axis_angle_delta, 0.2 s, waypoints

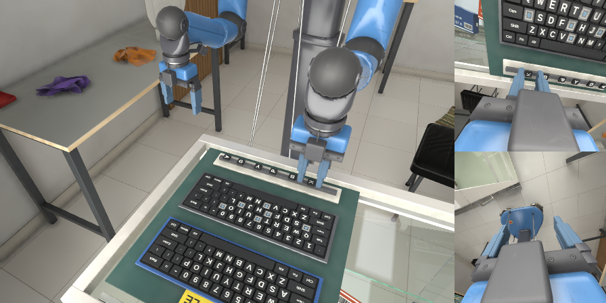R 437 -175 1017, 1 0 -100, 0 -100 0, 94. L 535 250 1043, 1 0 -100, 16 -99 0, 26. Base. Camera 978 360 1485, -62 -44 -66, -56 83 -2

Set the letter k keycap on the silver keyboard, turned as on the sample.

right position: 0.1 0.0 -0.1; rotation: 0.06 0.99 -0.09 0.6
left position: -0.8 0.1 -0.3; rotation: -0.29 0.94 0.15 0.4
base: 0.0 0.0 0.0
